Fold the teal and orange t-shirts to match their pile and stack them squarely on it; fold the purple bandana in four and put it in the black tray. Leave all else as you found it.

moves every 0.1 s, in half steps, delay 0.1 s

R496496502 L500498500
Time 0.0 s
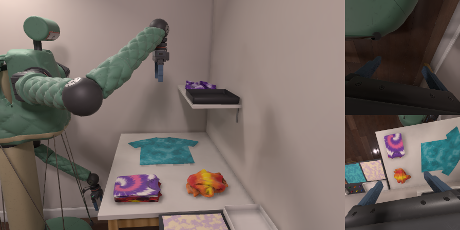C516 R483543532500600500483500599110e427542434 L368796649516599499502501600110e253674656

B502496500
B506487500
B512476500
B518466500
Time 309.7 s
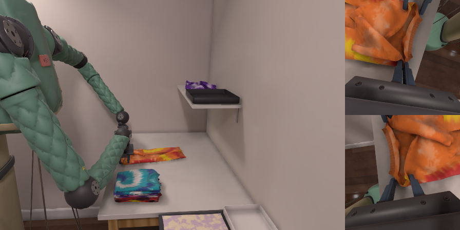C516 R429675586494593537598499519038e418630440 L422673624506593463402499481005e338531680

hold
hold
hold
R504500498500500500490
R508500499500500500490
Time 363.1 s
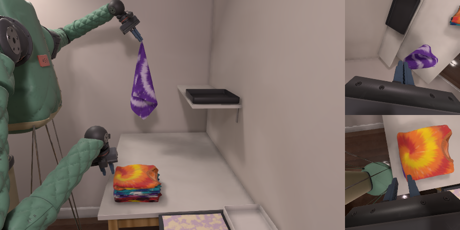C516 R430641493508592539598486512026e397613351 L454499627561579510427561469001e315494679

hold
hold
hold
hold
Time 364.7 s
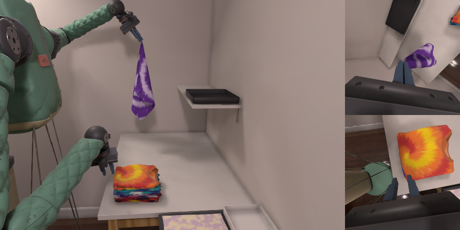C516 R430641493508592539598486512026e397613351 L454499627561579510427561469001e315494679

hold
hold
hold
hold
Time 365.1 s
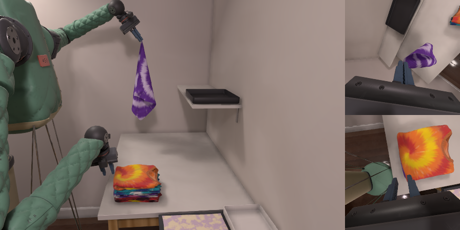C516 R430641493508592539598486512026e397613351 L454499627561579510427561469001e315494679

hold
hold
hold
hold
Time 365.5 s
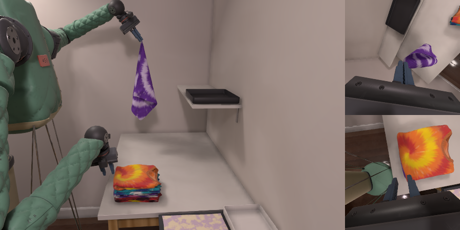C516 R430641493508592539598486512026e397613351 L454499627561579510427561469001e315494679

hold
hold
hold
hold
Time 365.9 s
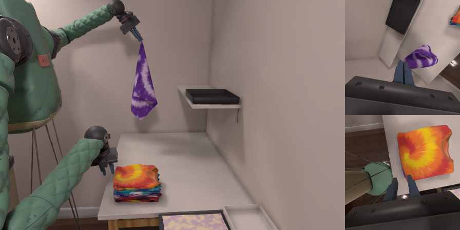C516 R430641493508592539598486512026e397613351 L454499627561579510427561469001e315494679

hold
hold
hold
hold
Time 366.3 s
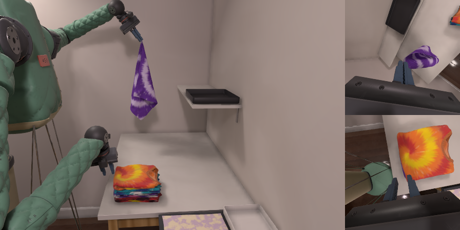C516 R430641493508592539598486512026e397613351 L454499627561579510427561469001e315494679

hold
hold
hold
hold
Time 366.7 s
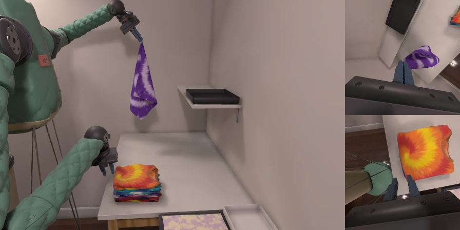C516 R430641493508592539598486512026e397613351 L454499627561579510427561469001e315494679

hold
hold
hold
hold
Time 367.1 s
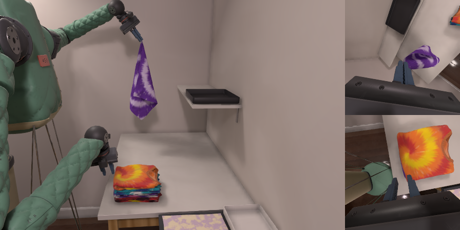C516 R430641493508592539598486512026e397613351 L454499627561579510427561469001e315494679

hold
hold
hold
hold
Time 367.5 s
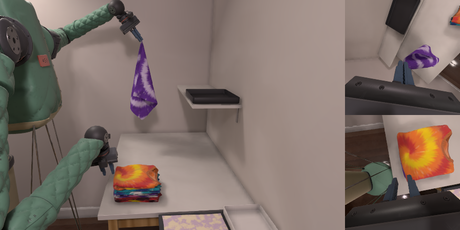C516 R430641493508592539598486512026e397613351 L454499627561579510427561469001e315494679

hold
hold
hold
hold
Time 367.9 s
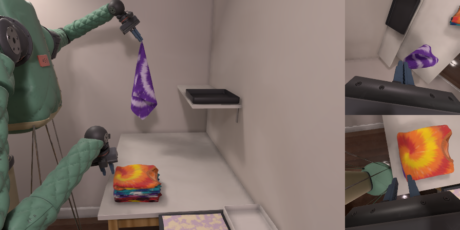C516 R430641493508592539598486512026e397613351 L454499627561579510427561469001e315494679

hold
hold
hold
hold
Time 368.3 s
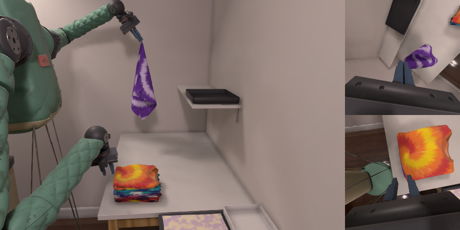C516 R430641493508592539598486512026e397613351 L454499627561579510427561469001e315494679

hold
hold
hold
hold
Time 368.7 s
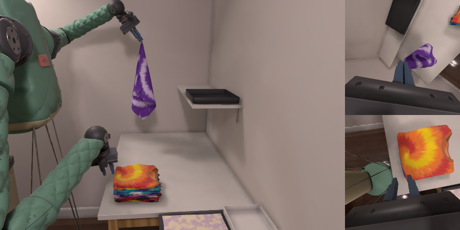C516 R430641493508592539598486512026e397613351 L454499627561579510427561469001e315494679

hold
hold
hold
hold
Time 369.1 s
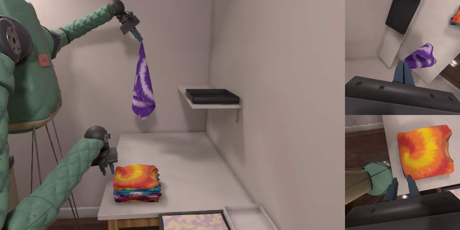C516 R430641493508592539598486512026e397613351 L454499627561579510427561469001e315494679

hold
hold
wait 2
R498490504502502498503 L501500490
R499482514504506498500 L505504486
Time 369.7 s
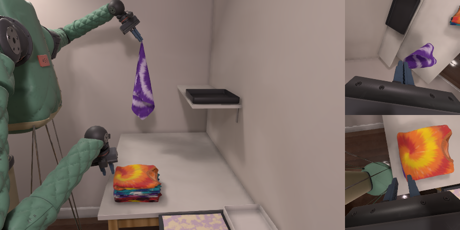C516 R430641494509592539598486512026e397613352 L454500626561579510427561469001e316495679

R500474524504512500500 L508510479
R500468530504518500495 L510516475500500502500
R501460540506520500500 L514522469
R502458546506522500500 L515524465500500502500
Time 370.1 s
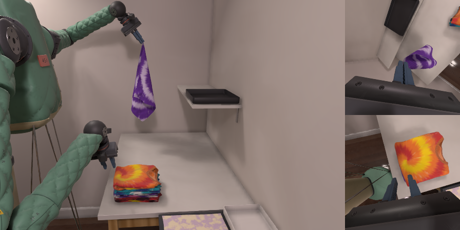C516 R430634501514590541599485500024e395619360 L457504622560579510426560469001e323497680

R501464542506520500500 L514520469
R498474532504516498500 L510516475500500502500
R498478526504514498500e544504529 L506514477
R498480528506514500500e609476510 L506514477
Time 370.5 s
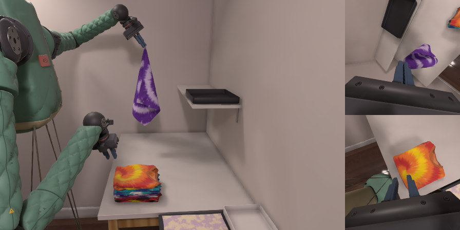C516 R430628509520589542598485486024e397624371 L460508617559580510425559469001e330500682

R502484526504512500500e645454503 L506512479500500502500
R504490522504512500500e649444508 L509512481
R502490522504512500500e648436515 L507512483
R500490522504512500500e640434525 L505514484
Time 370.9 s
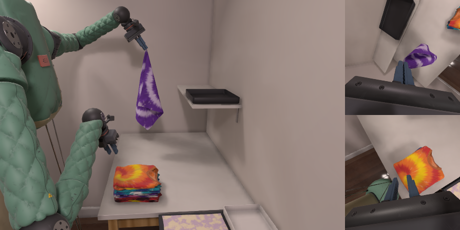C516 R431626515525587542596485476024e427613372 L462512613558581510424558469001e336503682

R498490524504512500500e639426535 L503512484500500500500
R498492524504512502500e632424544 L503514484500500502500
R500490524502512502500e618426553 L503514484
R502490528504514502500e611426564 L505516482
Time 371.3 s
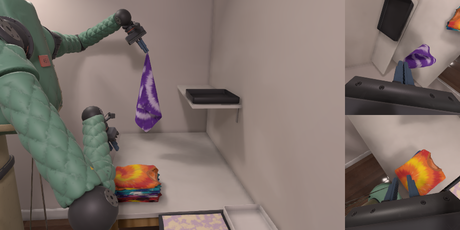C516 R431624521529586542593485466024e454598381 L463516610557582510424557469001e339505682

R501488536504516500500e610422580 L508520477500500502500
R501488544506520500500e602426596 L510526475
R504486550506522500500e582438602 L510530475500500502500
R502488552506524500500e560456600 L508534475
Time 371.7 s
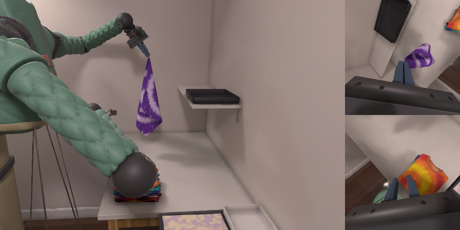C516 R432622531536584541587486452024e474584400 L466522606556582510423556469001e346508683

R502486554506526500500e544466599 L508534473
R500488552506524500500e529478590 L508534475
R502490552508524499500e519486587 L508536475e524516498
R504492552508524499500e508494582 L508538475
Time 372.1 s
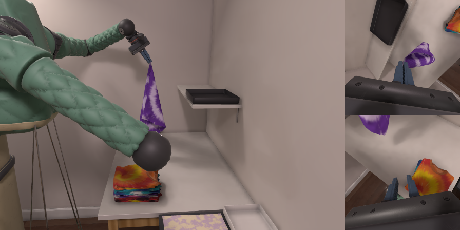C516 R433621543544582537576489436024e481579420 L469531602556582510423556469001e351512682

R506492554506524500500e504496578 L510538477
R504494554506526500500e500498578 L508540479
R506498552508526499500e500494576 L507542481
R506498552508524497500e510474579 L505542482
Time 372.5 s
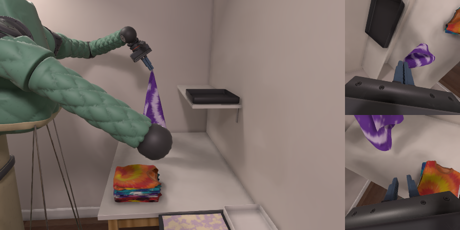C516 R435620555551580532562492422024e481578437 L471541598556582510423556469001e356516682

R508498552508524497500e517454589 L505540484
R510500553508526499500e519444591 L503542486
R510504553506526500500e515444589 L501544488
R512502551506524500500e509444586 L497540490
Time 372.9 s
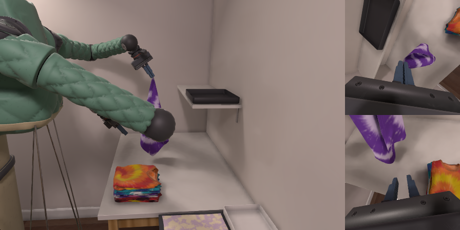C516 R437621567557578526546496411024e485568456 L472551596556582510423556469001e358519681

R509502543506522500500e506450574 L497536492
R509502535506518500500e501458562 L497530492
R506502526504514500500e500468546 L498522494
R503500518502510500500e497480534 L498514494
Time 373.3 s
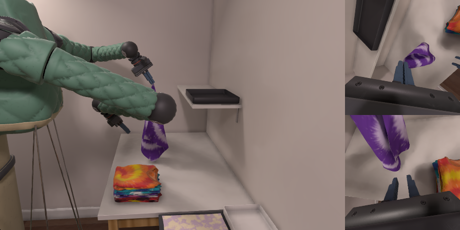C516 R440622576561577521533499406024e485558469 L472558595556582510423556469001e358521681

R501498508e497490518 L498506496
Re499496508 L500500496
hold
hold
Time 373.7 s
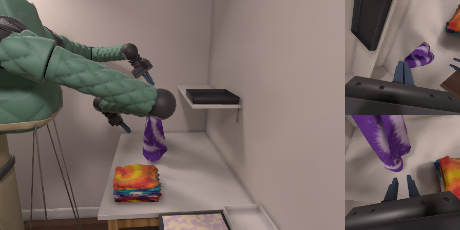C516 R440622577561577520531500405024e485557472 L472559595556582510423556469001e358522681

hold
hold
hold
hold
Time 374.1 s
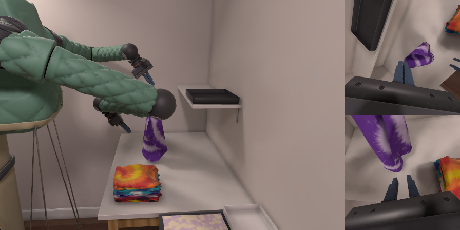C516 R440622577561577520531500405024e485557472 L472559595556582510423556469001e357522681

hold
hold
hold
hold
